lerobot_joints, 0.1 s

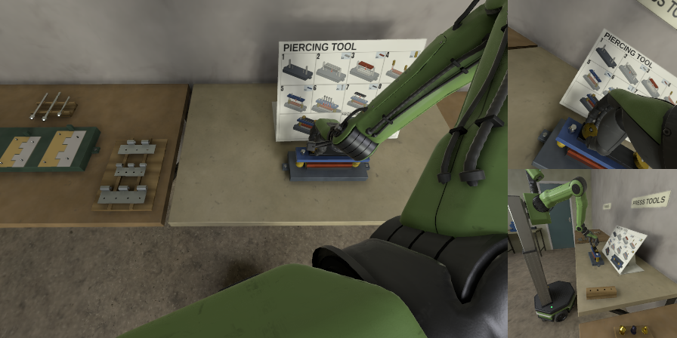R joints -60 128 127 -52 149, 429 -345 121, 9 3 -100, 92 -40 7, 18, tips 11 30 123, 24 62 126, 5 63 125, -11 43 56. Torso joints 793. Base. Camera 113 -25 683, 48 -19 -86, -37 -93 0
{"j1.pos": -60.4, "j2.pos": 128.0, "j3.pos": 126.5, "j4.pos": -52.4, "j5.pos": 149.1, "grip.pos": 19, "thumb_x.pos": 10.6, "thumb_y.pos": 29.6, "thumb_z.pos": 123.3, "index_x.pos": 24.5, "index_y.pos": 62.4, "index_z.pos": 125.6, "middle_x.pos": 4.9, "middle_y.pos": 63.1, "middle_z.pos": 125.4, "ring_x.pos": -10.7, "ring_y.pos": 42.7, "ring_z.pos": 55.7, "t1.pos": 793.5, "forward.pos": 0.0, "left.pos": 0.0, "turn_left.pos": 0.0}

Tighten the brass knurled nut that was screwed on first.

{"j1.pos": -60.6, "j2.pos": 128.5, "j3.pos": 126.4, "j4.pos": -52.6, "j5.pos": 149.9, "grip.pos": 3, "thumb_x.pos": 20.9, "thumb_y.pos": 52.1, "thumb_z.pos": 115.3, "index_x.pos": 21.8, "index_y.pos": 48.7, "index_z.pos": 120.7, "middle_x.pos": 5.4, "middle_y.pos": 50.1, "middle_z.pos": 119.9, "ring_x.pos": -10.3, "ring_y.pos": 42.5, "ring_z.pos": 56.1, "t1.pos": 793.3, "forward.pos": 0.0, "left.pos": 0.0, "turn_left.pos": 0.0}
